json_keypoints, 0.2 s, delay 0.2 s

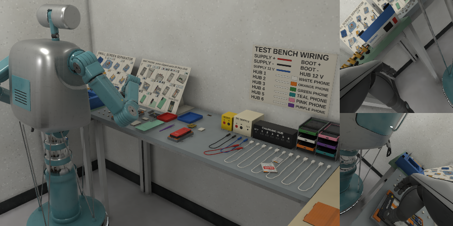R 334 -128 853, -2 3 -100, -1 100 3, 58, tips 15 11 125, 21 84 125, 4 84 125. L 80 305 720, 0 0 -100, -100 -1 0, 96, tips 15 12 123, 21 -106 124, 4 -106 125. Base. Camera -846 -1575 1543, 70 62 -36, 66 -75 -1
{"right": {"points": [336.7, -131.2, 973.2, 334.4, -166.7, 852.2, 333.7, -89.2, 854.3], "thumb": [15.1, 11.1, 124.7], "index": [21.4, 83.5, 125.3], "middle": [3.7, 83.7, 125.2]}, "left": {"points": [80.4, 305.3, 840.4, 22.2, 305.0, 720.5, 138.2, 305.9, 720.3], "thumb": [15.2, 12.0, 123.1], "index": [21.2, -105.7, 124.2], "middle": [4.1, -106.2, 125.3]}, "base": [0.0, 0.0, 0.000]}

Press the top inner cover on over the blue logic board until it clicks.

{"right": {"points": [337.4, -131.6, 985.6, 334.8, -167.4, 864.6, 334.1, -89.4, 866.7], "thumb": [15.1, 11.1, 124.5], "index": [21.4, 83.5, 125.2], "middle": [3.8, 83.7, 125.2]}, "left": {"points": [80.4, 305.3, 840.3, 22.2, 305.0, 720.4, 138.2, 306.0, 720.2]}, "base": [0.0, -0.2, 0.000]}
